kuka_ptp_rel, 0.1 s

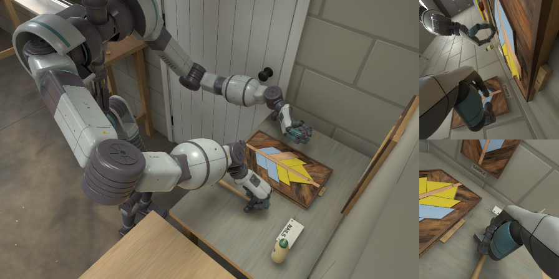R joints 98 34 -121 103 38 -58 103, 697 -92 892, 0 4 -100, 99 -13 -1, 14, tips 36 37 153, 33 73 154, 9 71 154. L joints 26 27 -10 90 100 -35 -147, 812 234 991, 99 -9 -13, 8 99 -15, 6, tips 24 -39 133, 26 -77 135, 9 -54 92. Torso joints 557. Base. Camera 787 -750 1897, -27 63 -73, 90 43 3

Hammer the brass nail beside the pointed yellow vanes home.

R: PTP_REL {A1 -0.02, A2 -0.05, A3 -0.08, A4 -0.18, A5 -0.21, A6 0.15, A7 0.11}
R: GRIP(0.4)
L: PTP_REL {A1 0.18, A2 0.06, A3 -0.03, A4 0.11, A5 -0.08, A6 0.04, A7 0.17}
L: GRIP(5.9)
SET_torso({t1 -0.9})
